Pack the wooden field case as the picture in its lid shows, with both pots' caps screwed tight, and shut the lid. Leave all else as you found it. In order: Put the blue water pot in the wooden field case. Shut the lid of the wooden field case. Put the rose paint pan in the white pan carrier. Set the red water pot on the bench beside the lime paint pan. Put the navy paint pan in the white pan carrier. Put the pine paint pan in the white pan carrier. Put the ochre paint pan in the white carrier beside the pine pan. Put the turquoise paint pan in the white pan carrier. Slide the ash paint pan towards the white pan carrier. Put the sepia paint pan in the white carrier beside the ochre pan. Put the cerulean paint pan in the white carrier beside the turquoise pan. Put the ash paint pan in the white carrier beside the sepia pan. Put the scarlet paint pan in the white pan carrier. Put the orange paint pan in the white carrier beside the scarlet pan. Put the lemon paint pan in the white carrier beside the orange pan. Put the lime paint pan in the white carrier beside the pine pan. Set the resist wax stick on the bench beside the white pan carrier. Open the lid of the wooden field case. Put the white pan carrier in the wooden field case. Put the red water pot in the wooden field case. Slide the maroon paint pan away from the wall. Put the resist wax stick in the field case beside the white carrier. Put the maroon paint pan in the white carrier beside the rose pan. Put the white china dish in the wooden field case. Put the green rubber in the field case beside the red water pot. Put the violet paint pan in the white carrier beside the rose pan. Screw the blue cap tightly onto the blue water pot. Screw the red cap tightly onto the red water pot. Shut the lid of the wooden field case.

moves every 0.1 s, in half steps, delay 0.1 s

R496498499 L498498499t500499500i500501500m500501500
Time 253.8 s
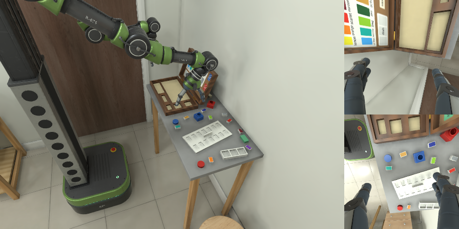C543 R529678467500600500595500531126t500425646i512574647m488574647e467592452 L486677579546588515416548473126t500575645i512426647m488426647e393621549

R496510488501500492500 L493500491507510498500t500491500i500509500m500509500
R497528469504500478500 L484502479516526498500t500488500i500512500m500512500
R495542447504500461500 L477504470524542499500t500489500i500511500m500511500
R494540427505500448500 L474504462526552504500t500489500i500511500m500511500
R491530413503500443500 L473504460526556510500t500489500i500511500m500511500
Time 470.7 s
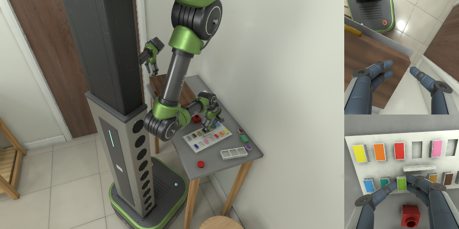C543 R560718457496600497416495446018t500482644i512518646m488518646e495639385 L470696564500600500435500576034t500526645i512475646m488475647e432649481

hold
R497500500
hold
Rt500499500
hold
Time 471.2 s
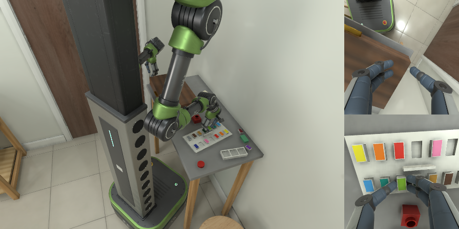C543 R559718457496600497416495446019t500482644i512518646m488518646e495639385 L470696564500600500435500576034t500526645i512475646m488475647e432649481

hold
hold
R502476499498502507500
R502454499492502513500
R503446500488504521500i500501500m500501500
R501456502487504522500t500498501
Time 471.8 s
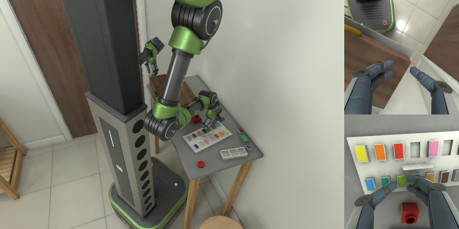C543 R560714457492599494416490447019t500481644i512518646m488518646e495640387 L470696564500600500435500576034t500526645i512475646m488475647e432648481

R501478502490504517500t500499501
R500494500
R500506500
hold
R499504498
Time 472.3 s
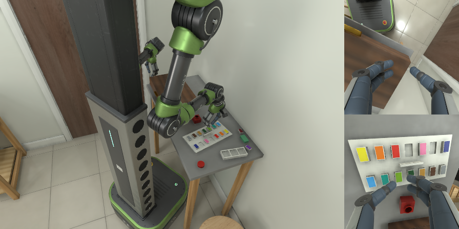C543 R560711458482598490416479449021t500480645i512519646m488518646e497642391 L470696565500600500435500576034t500526645i512475646m488475647e432649481

hold
hold
R502482516499508498500t500491500i500509500m500509500
R504464539498520494500t500483500i500517500m500518500
R507454577497540490500t500476500i500524500m500524500
R509460606496556485500t500476500i500524500m500524500
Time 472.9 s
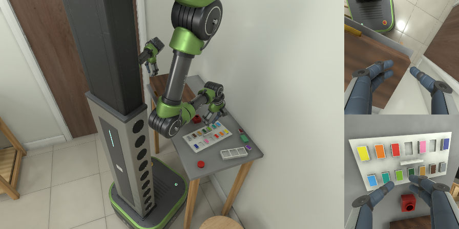C543 R560707461483598490413480455044t500469646i512530647m488530647e502643392 L470696564500600500435500576034t500526645i512475646m488475647e432649481

R511470629498566484500
R511480639500570483500
R512486640501572484500
R511490639501574484500
R511492639505574484500
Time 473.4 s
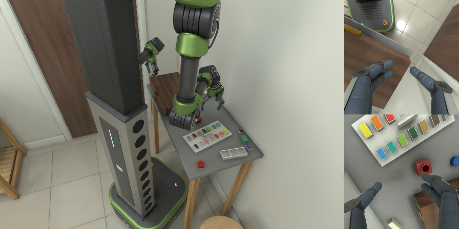C543 R563703489491599495400491502084t500449646i512550646m488550647e520649414 L470696565500600500435500576034t500526645i512475646m488475647e432649481

R510492637511574484500
R510492634518572484500
R511492632525570484500
R511492629529570486500
R509494626530568490500
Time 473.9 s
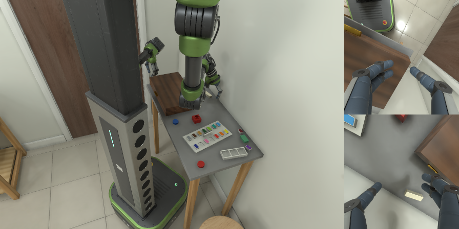C543 R566701518503600508415499552084t500448646i512550646m488550647e528646442 L470697565500600500435500576034t500526645i512475646m488475647e431648481

R510500617512562496500
R511510602491554504500
R507528567483536508500
R504544532486518508500
R499544506
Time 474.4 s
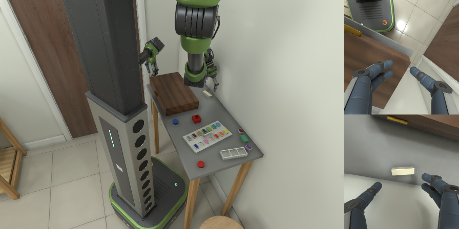C543 R568704540508599507441499581084t500448646i512550646m488550647e534634468 L470697565500600500435500576034t500526645i512475646m488475647e431648481

R499528496497500502500
R499512496
R499508496
hold
hold
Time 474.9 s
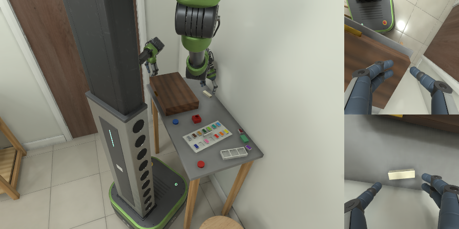C543 R567710540506600504442500581084t500448646i512550646m488550647e534632471 L470696564500600500435500576034t500526645i512475646m488475647e431648481

hold
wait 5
R500498497
hold
hold
R499514496
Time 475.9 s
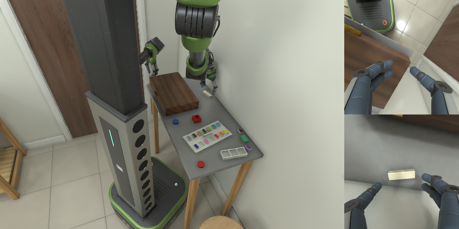C543 R568710540506600504442500581084t500448646i512550646m488550647e534632470 L470697565500600500435500576034t500526645i512475646m488475647e431648481

R498532497
R498544497
R499544498t500504500i500495500m500496500
R499534498t500511500i500489500m500489500
R500522497t500505500i500496500m500496500
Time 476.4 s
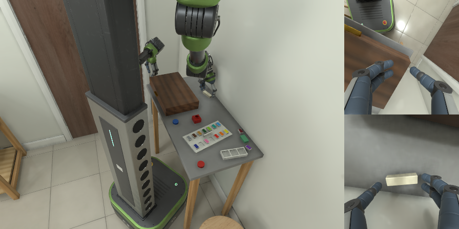C543 R567718540506600504442500581076t500453646i512546646m488546647e535629474 L470697565500600500435500576034t500526645i512475646m488475647e431648481

Rt500502500i500498500m500498500
R499502496t500502500i500498500m500499500
Rt500509500i500493500m500493500
Rt500515498i500488499m500488499
Rt500517498i500486499m500486499
hold
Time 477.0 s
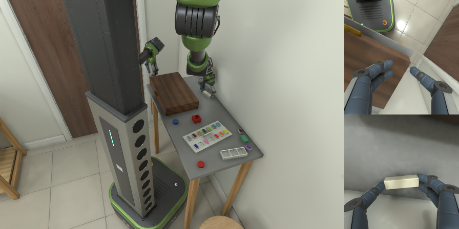C543 R567719540506600504442500581066t500458645i512542646m488542647e535629474 L470697565500600500435500576034t500526645i512475646m488475647e431648481

Rt500517497i500484498m500485498
Ri500485498
Rm500486498
Rt500516498i500486499
Rt500515498m500487499
Ri500487499m500488499
R500484497t500514499
R499456496500498500500
R491428484500490500500
R478408464498474501500
R463408437498458501500t500516498m500487499
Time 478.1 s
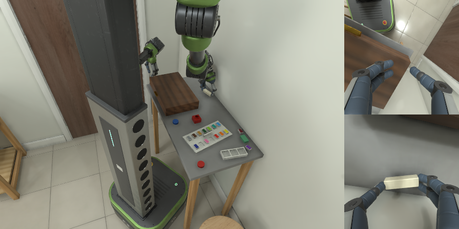C543 R567712539506600505439500579066t500458645i512542647m488541647e533635467 L470697565500600500435500576034t500526645i512475646m488475647e431648481

R450422413496440501500
R441444394496430501500
R437466385496422501500
R437482385496420501500
R437492385496420501500
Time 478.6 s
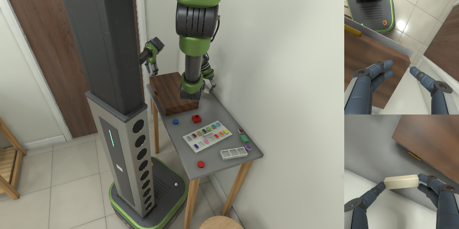C543 R555698520503600505410501544066t500458645i512542647m488541647e524647437 L470696565500600500435500576034t500526645i512475646m488475647e431648481

R435498386496420501500
R435498386498420501500
R435500386500420503500
R435498386500420503500
R435500386500420503500
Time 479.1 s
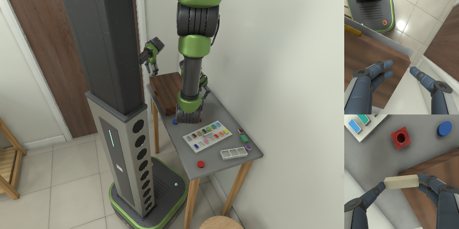C543 R542698496500600503401500487066t500458645i512542647m488541647e521648402 L470697565500600500435500576034t500526645i512475646m488475647e432649481

R435498386500422503500
R435500386501422504500
R436500388502422503500
R436506388504420505500
R436512388504420505500
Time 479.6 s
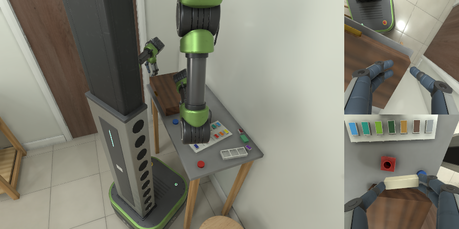C543 R528698472497600502425499434066t500458645i512542647m488541647e529636371 L470696565500600500435500576034t500526645i512475646m488475647e432649481

R436526391504422505500
R438546397504428505500
R448562414504440505500
R467568442502460503500
R482560469500478503500
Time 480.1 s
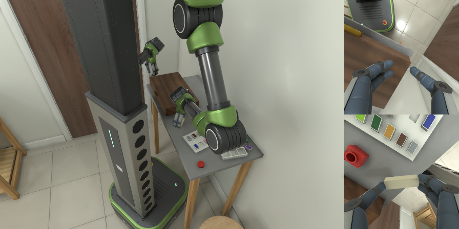C543 R516706451493600502468500405066t500458645i512542647m488541647e554623362 L470696564500600500435500576034t500526645i512475646m488475647e432649481

R490540487
R495522496
R496508498
hold
hold
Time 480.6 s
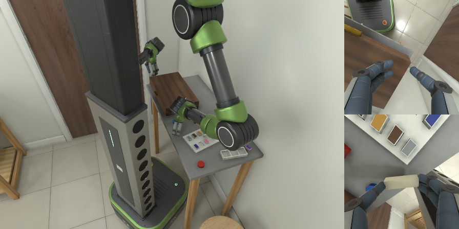C543 R514713449492600502474500403066t500458645i512542647m488541647e556623363 L470696564500600500435500576034t500526645i512475646m488475647e432649481

hold
hold
hold
R498500501
hold
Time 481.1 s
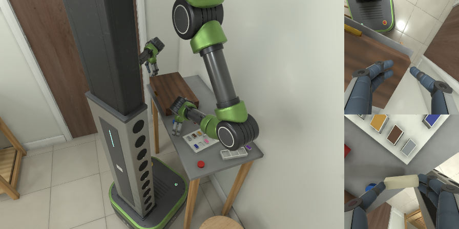C543 R514713449492600502474499403066t500458645i512542647m488541647e556624363 L470696564500600500435500576034t500526645i512475646m488475647e432649481

R498500501
R498500501
hold
hold
hold
R496510498500502497500
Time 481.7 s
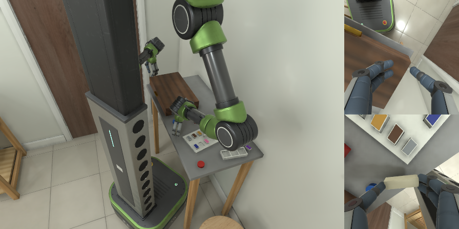C543 R514713449492600501474499403066t500458645i512542647m488541647e555624363 L470696564500600500435500576034t500526645i512475646m488475647e432649481

R496522498499504496500
R497530500
R498530501499502496500
R497522500
R497514500
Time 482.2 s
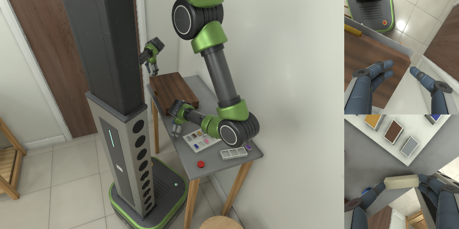C543 R514718449495600501473500404066t500458645i512542647m488541647e559626369 L470696564500600500435500576034t500526645i512475646m488475647e432649481

R499508498
Rt500512499i500490499m500491499
Rt500504500i500497500m500497500
Rt500499500i500501500m500501500
Rt500498500i500502500m500502500
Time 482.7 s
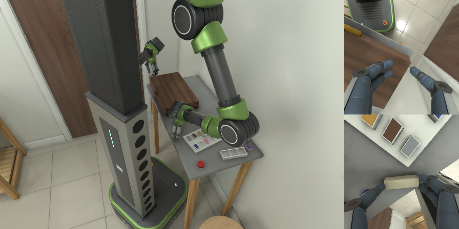C543 R514719449495600501473500404068t500457645i512543647m488542647e559626370 L470696564500600500435500576034t500526645i512475646m488475647e432648481

Rt500497500i500503500m500503500
Rt500496500i500504500m500504500
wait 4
R498476501 L499496476502510496500t500508500i500492500m500491500
R500454500 L501494447504520489500t500513500i500487500m500487500
R499428498 L503492413508534484500
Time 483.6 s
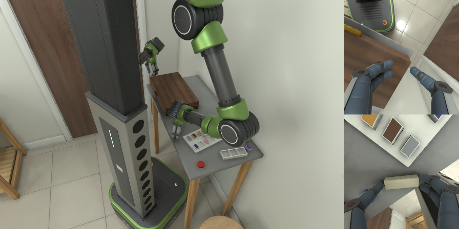C543 R514717449495600501473500404077t500452645i512547647m488547647e559626369 L470696563501600501437500577042t500530646i512471647m488471647e429648478

R498418497 L504494388510542480500
R496424498 L506498374513550478500
R499442498 L506504371513550478500
R500466500 L505512376516550478500m500499500
L505522386516546481500
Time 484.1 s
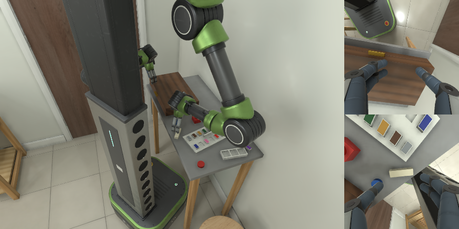C543 R514703449495600501473500404077t500452645i512547647m488547647e562622366 L472696539516599506465500593059t500539645i512462646m488463647e403638460

L504534415512534486500
L502538446507522490500
L502532476
L500520490
R500500500
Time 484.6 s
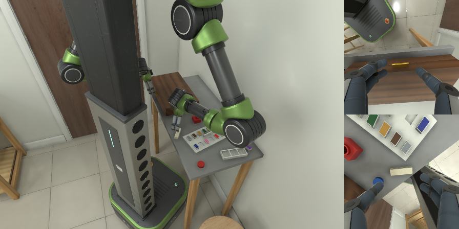C543 R514702449495600501473500404077t500452645i512547647m488547647e562622366 L473702525525596510483495598059t500539645i512462646m488462647e388631462

L500504500
hold
hold
hold
hold
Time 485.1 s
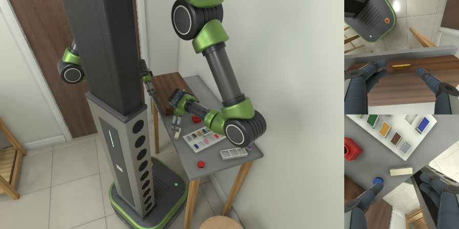C543 R514702449495600501473500404077t500452645i512547647m488547647e562622366 L473703525526596509484495598059t500539645i512462646m488462647e388631462

hold
hold
hold
L500500503
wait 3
L500514500
L503528500
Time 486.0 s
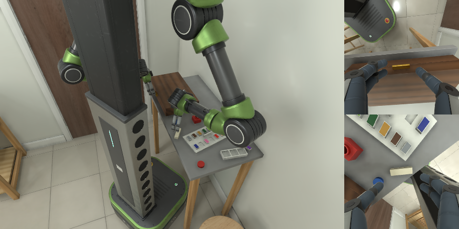C543 R514702449495600501473500404077t500452645i512547647m488547647e562622366 L473703525526596509483495598059t500539645i512462646m488462647e388631462

L506538501
L508540504
L512534506
L515526506
L514516505
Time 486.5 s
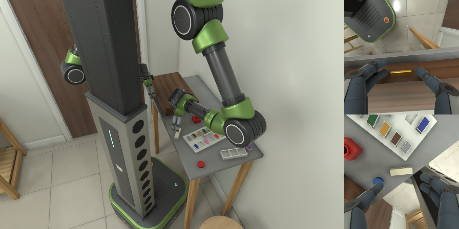C543 R514702449495600501473500404077t500452645i512547647m488547647e562622366 L475711526526596509484495598059t500539645i512462646m488462647e391633464

L510508503
hold
hold
hold
Lt500492500i500508500m500509500
Lt500498500i500501500m500501500
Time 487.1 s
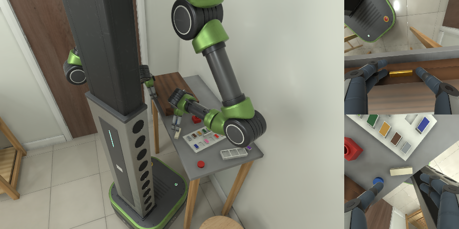C543 R514702449495600501473500404077t500452645i512547647m488547647e562622366 L477712526526596509483495598056t500537645i512463647m488464647e392634465

Lt500493499i500505499m500505499
Lt500495500i500505500m500505500
Lm500505500
Lt500499500i500504500m500499500
Lt500501500i500505500m500499500
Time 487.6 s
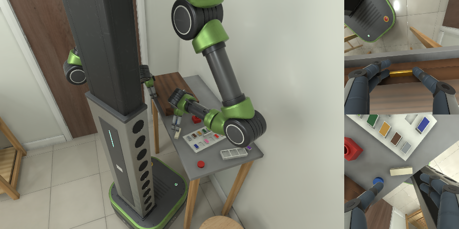C543 R514702449495600501473500404077t500452645i512547647m488547647e562622366 L477712526526596509484495598045t500531645i512470646m488468647e392634465

Lt500494499i500503500m500506499
Lt500487497i500507498m500511498
Lt500483495i500510497m500515497
Li500508498
L500500500t500484496i500506499m500516497
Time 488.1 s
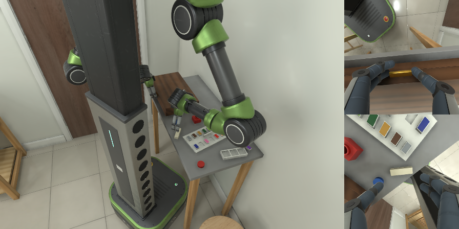C543 R514702449495600501473500404077t500452645i512547647m488547647e562622366 L476712526526596509484495599037t500529645i512481644m488468647e392634465

hold
Lm500517496
hold
Lt500486496i500499500m500516496
L502498499t500487497i500498501m500515497
L502488499t500488497
L503474500
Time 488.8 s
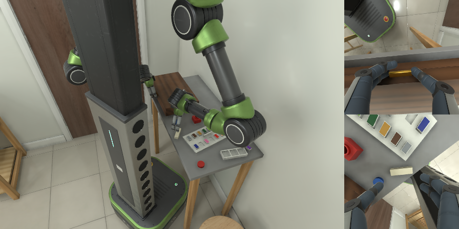C543 R514702449495600501473500404077t500452645i512547647m488547647e562622366 L477712526526596509484495599036t500528645i512482644m488468647e392634465

L506452501
L510434503
L519416506t500488497i500499500
L526404508m500514497
L537396513498500501500
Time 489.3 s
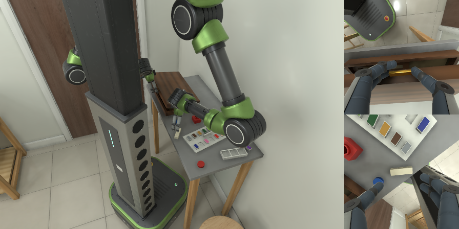C543 R514702449495600501473500404077t500452645i512547647m488547647e562622366 L479698527526596509483495598037t500528645i512481645m488468647e392634465

L546394515
L556398518500500503500
L563402521
L570408523
L576414525i500501500m500515497
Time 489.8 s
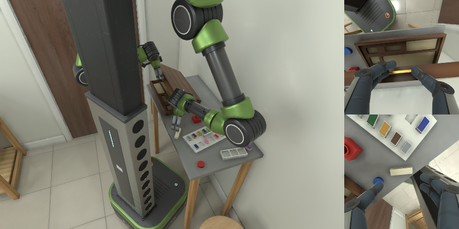C543 R514702449495600501473500404077t500452645i512547647m488547647e562622366 L490677531524597509483495598037t500528645i512481645m488468647e403641473

L583422528498500501500
L590428530
L595436534
L599446533
L603456535500500503500
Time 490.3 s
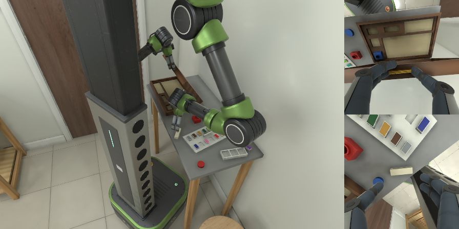C543 R514702449495600501473500404077t500452645i512547647m488547647e562622366 L508663538523597508484496599037t500528645i512482645m488468647e428648485

L606464536
L610472538497500510500i500499500m500513497
L610482538494498515500
L610490538493498520500
L609500536493500520500m500515497
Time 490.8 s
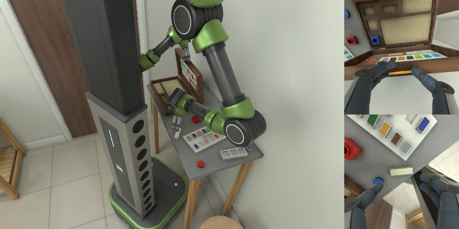C543 R514702449495600501473500404077t500452645i512547647m488547647e562622366 L530657546516599505484497599037t500528645i512481645m488468646e456646497

L602506534493500520500
L589512529493500518500t500486497i500501500m500516497
L571514522495500514500i500502500
L555514517497500510500t500485496
L536512511498500507500i500501500
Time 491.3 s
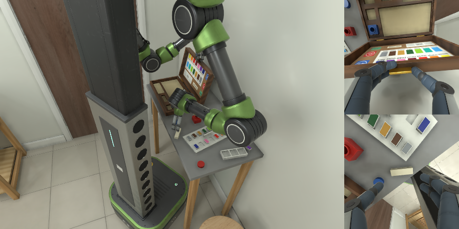C543 R514702449495600501473500404077t500452645i512547647m488547647e562622366 L548659552503600501484500599037t500529645i512482644m488469647e476639505

L522508506
L515506504500500503500t500486497i500499501m500514497
L511506502
L507504500
Lt500490498m500511498
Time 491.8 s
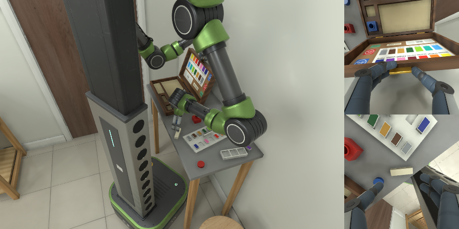C543 R514702449495600501473500404077t500452645i512547647m488547647e562622366 L552660554500600500484500599037t500529645i512482644m488468647e480636506

Lt500496499i500499500m500504499
Lt500501500m500499500
Lt500502500i500497500m500498500
Lt500503500i500496501m500496500
Lt500503500i500494501m500495500
Lt500507500i500482503m500494500
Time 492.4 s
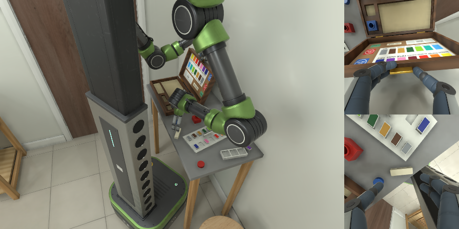C543 R514702449495600501473500404077t500452645i512547647m488547647e562622366 L552660554500600500484500599044t500534646i512481643m488465647e480636506

Li500477503m500498500
Lt500504500i500476503
Lt500501500i500479502
Li500495501
Li500504500
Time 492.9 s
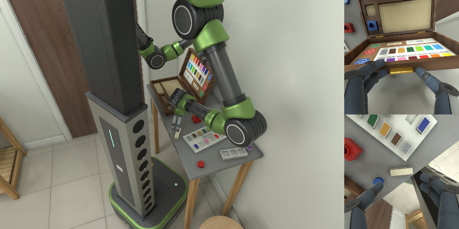C543 R514702449495600501473500404077t500452645i512547647m488547647e562622366 L553661554500600500484500599063t500539646i512455647m488462647e480636506

Li500507500
Li500505500
Li500503500
hold
hold
R510494500500520500500t500509500i500492500m500492500 L496474501
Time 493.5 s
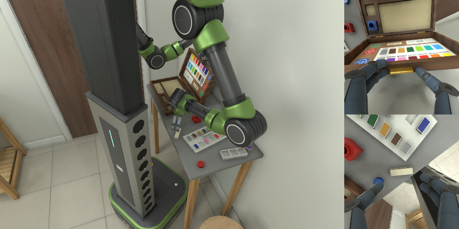C543 R514702449495600501473500404077t500452645i512547647m488547647e562622366 L553661554500600500484500599060t500539646i512462647m488462647e480636506

R523490498497542500500t500512500i500488500m500488500 L490454503
R535488497497560500500t500512500i500488500m500488500 L456454511
R542492496496570498500t500512500i500488500m500488500 L414476519
R545494497496574498500t500512500i500488500m500488500 L383494527
R545496497496576498500t500512500i500488500m500488500 L371500531
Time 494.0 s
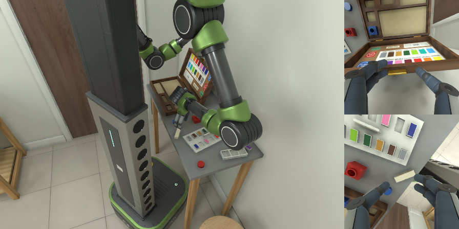C543 R522700448495600501437498422043t500470646i512530647m488530647e554623362 L542655556501600500484500599059t500539646i512462647m488463647e475639506

R545498497498576497500t500512500i500488500m500488500 L368502531
R546498495498576497500t500508500 L370502530
R548500497496576498500t500505499i500496499m500496499 L373504530
R548500497496578498500t500503500i500497500m500497500 L373504530
R548500497496578498500t500503499i500497499m500497499 L370504530
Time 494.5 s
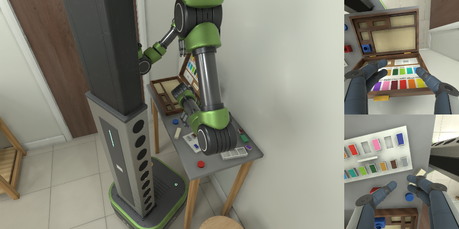C543 R532700448496600501405497469019t500482645i512519646m488518646e534627359 L515655563501600500484500599059t500539646i512462647m488463647e457645503

R546498495498576497500t500508497i500493498m500493498 L370502530
R546498495498576497500t500501500i500499500m500499500 L370502530
R546500495498576497500t500505498i500496499m500496499 L370502530
R548500497498576497500t500497502i500500501m500501501 L373504530
R549502496496576498500t500502500i500498500m500498500 L373504530
